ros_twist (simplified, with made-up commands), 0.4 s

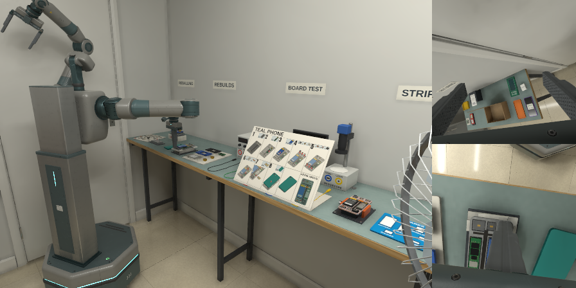R 401 -418 871, 1 0 -100, 45 89 0, 0. L -24 336 1538, -19 64 -75, 64 -49 -59, 128. Base. Camera -1103 -1292 1345, 90 34 -26, 36 -93 0

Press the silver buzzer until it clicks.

right_twist: {linear: {x: 0.011, y: 0.016, z: 0.060}, angular: {x: 0.00, y: 0.00, z: -0.02}}
right_gripper: {position: 0.025}
left_twist: {linear: {x: 0.004, y: -0.003, z: 0.001}, angular: {x: 0.00, y: 0.00, z: 0.00}}
left_gripper: {position: 0.128}
cmd_vel: {linear: {x: 0.000, y: 0.000}, angular: {z: 0.000}}
